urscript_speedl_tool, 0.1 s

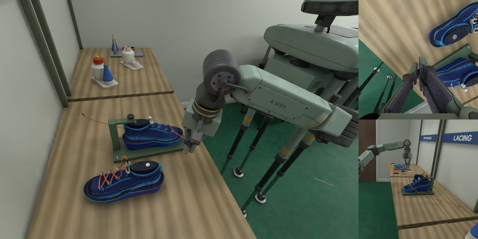R 70 380 339, -10 99 8, -95 -12 28, 3. Base. Camera 577, 6 64 77, 100 -10 0

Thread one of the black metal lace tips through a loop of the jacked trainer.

speedl(in_tool([0.136, -0.077, -0.115, -0.06, -0.09, -0.01]), a=5)
rq_move(255)
set_base([0.000, 0.000, 0.00])
